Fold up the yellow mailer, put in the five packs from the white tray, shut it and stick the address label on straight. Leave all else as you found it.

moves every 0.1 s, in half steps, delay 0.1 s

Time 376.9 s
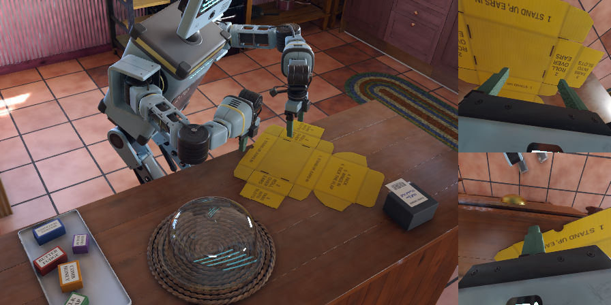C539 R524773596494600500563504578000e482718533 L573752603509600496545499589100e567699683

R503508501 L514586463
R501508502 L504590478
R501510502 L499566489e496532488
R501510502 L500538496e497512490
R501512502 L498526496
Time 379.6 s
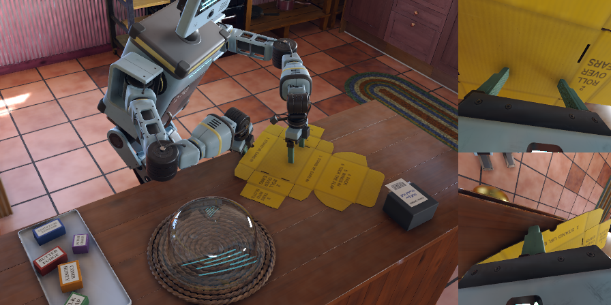C539 R526774595520591537537458583000e459727522 L576773596511599494545500589100e564712674

R517492489501486472500
R519488490496488471500
R521486489489492467500
R523482488486494465500e480488493
R525482487486496466500e484490495
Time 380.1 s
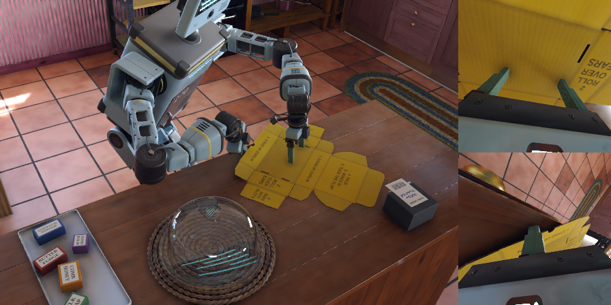C539 R527772595535584540515453587000e451728520 L576773596511599494545500589100e564712674

R533472482488504477500
R545464478491514487500
R556466470496516497500
R560476468502514508500
R557480467505514513500
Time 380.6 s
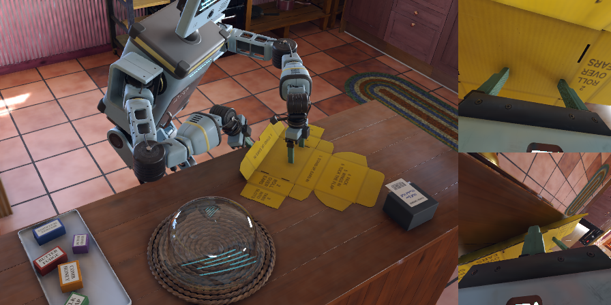C539 R533764592549581531511458590000e452725520 L576773596511599494545500589100e564712674

R554486469505514518500
R554496466505514518500
R554502466504514516500
R544508472503510510500
R525508480
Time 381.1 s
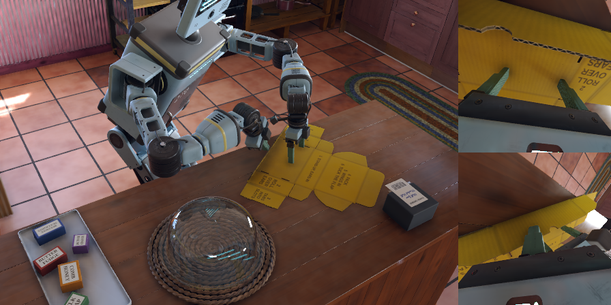C539 R547762584539587530530457585000e464723523 L576773596511599495545500589100e564712674

R486500491492504498500
R448490501484506495500e473476487
R426494501479506495500
R423504496475506495500
R427514487475506495500
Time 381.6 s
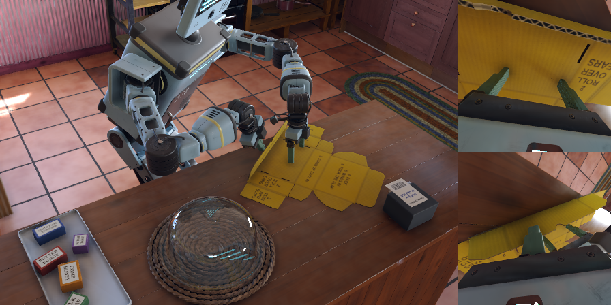C539 R539761583542589520532465588000e459720521 L576773596511599495545500589100e564712674

R430522476479506495500
R445530461488504499500
R461536448
R476538443498500501500
R484534445
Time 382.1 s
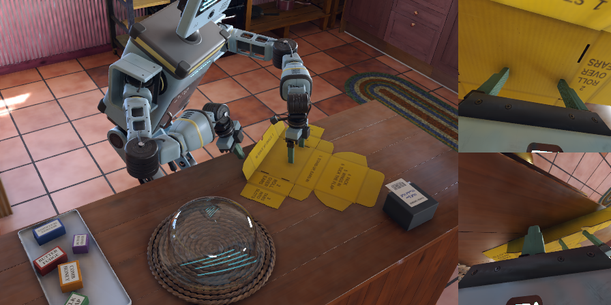C539 R522767575545589505535477591000e444721517 L576773596511599495545500589100e564712674

R493522465
hold
hold
hold
hold
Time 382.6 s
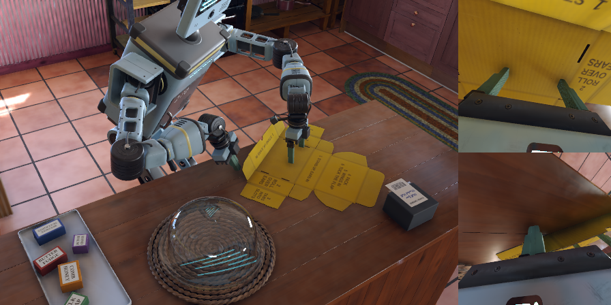C539 R520772568545589505535478591000e435722517 L576773596511599495545500589100e564712674

hold
R504502498
R505502497
hold
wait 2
R510494481502500504500
